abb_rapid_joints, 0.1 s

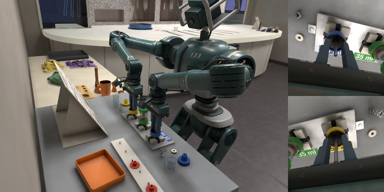R joints 103 37 -109 127 -88 75 -93, 334 -114 72, 0 0 -100, 1 -100 0, 26. L joints 107 35 -113 127 -86 72 89, 333 105 72, 0 0 -100, 1 -100 0, 26. Torso joints 390. Base. Camera 741 735 548, -44 -80 -41, -88 47 3
T_ROB_R: MoveAbsJ [103.4,37.3,-109.3,127.0,-88.0,74.9,-93.1], vmax, fine, tool0;
T_ROB_R: g_MoveTo 26.0;
T_ROB_L: MoveAbsJ [106.6,34.6,-112.5,126.6,-86.3,71.7,89.1], vmax, fine, tool0;
T_ROB_L: g_MoveTo 26.0;
Set_torso [389.9];
Set_base [0.0,0.0,0.0];

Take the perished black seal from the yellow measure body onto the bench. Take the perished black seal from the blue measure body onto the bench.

T_ROB_R: MoveAbsJ [103.5,37.3,-109.2,127.0,-87.8,75.0,-93.7], vmax, fine, tool0;
T_ROB_R: g_MoveTo 8.0;
T_ROB_L: g_MoveTo 8.0;
Set_base [-0.2,-0.1,0.0];
